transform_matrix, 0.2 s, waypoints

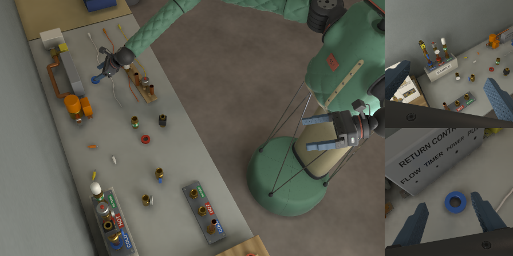R 977 -675 76, 63 -35 -69, -48 -88 -1, 64. L 568 257 661, 82 -42 -38, -55 -74 -38, 110. Base. Camera 1135 554 1523, -27 -44 -86, -90 43 6
right matrix: 0.603 -0.484 0.634 0.977 -0.338 -0.875 -0.347 -0.675 0.723 -0.005 -0.691 0.076; gripper: 0.064
left matrix: 0.127 -0.551 0.825 0.568 -0.520 -0.745 -0.417 0.257 0.844 -0.376 -0.381 0.661; gripper: 0.110
base: 0.000 0.000 0.000

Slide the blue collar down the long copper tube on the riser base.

right matrix: 0.595 -0.507 0.624 0.981 -0.355 -0.862 -0.362 -0.687 0.721 -0.006 -0.692 0.057
left matrix: 0.126 -0.551 0.825 0.568 -0.520 -0.745 -0.418 0.257 0.845 -0.376 -0.380 0.661
